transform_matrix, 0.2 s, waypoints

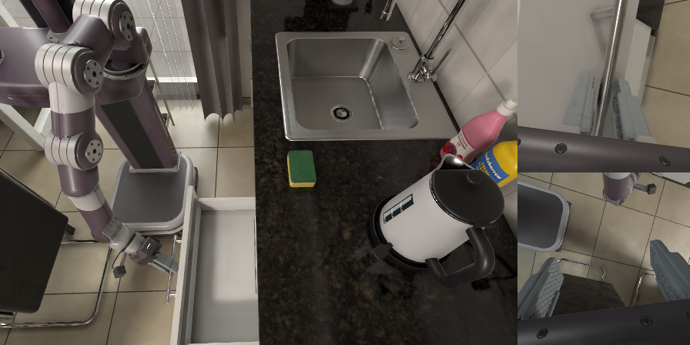R 383 -71 1102, 4 39 -92, 89 41 21, 94. L 506 274 658, 38 73 -57, 0 -61 -79, 23. Camera 700 516 1552, -51 3 -86, 3 100 2
right matrix: -0.457 0.889 0.036 0.383 0.823 0.408 0.395 -0.071 0.336 0.210 -0.918 1.102; gripper: 0.094
left matrix: 0.925 0.002 0.380 0.506 -0.299 -0.614 0.730 0.274 0.234 -0.789 -0.568 0.658; gripper: 0.023

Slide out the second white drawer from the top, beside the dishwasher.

right matrix: -0.457 0.889 0.036 0.383 0.823 0.408 0.395 -0.071 0.336 0.211 -0.918 1.102
left matrix: 0.921 0.002 0.390 0.507 -0.306 -0.618 0.725 0.272 0.242 -0.786 -0.568 0.658; gripper: 0.032
